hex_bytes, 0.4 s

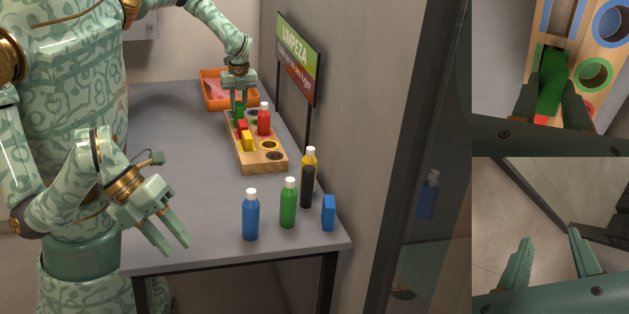R -105 549 608, 60 77 -23, 71 -64 -28, 41. L 8 660 1394, 1 100 -1, 98 -1 18, 25. Base. Camera 763, 0 52 85, 100 0 0

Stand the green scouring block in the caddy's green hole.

800800800800800800A028177F580A7F5817802CAF800800800
